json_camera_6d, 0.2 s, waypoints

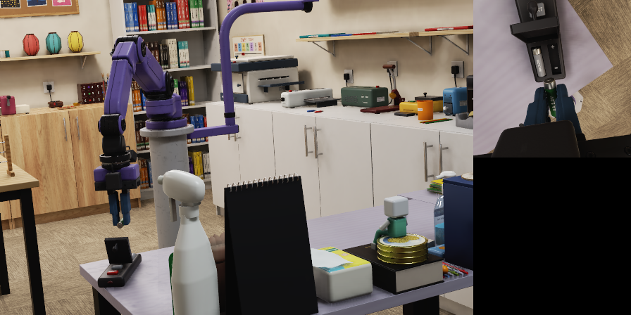R -263 141 1723, 7 98 17, -100 6 8, 13. Camera 504, -7 -98 -16
{"arm": {"position": [-0.263, 0.141, 1.723], "rotation": [-0.067, 0.171, -0.983, -0.995, 0.060, 0.079], "gripper": 0.013}}

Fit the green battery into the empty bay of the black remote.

{"arm": {"position": [-0.271, 0.144, 1.720], "rotation": [-0.095, 0.162, -0.982, -0.993, 0.054, 0.105], "gripper": 0.010}}
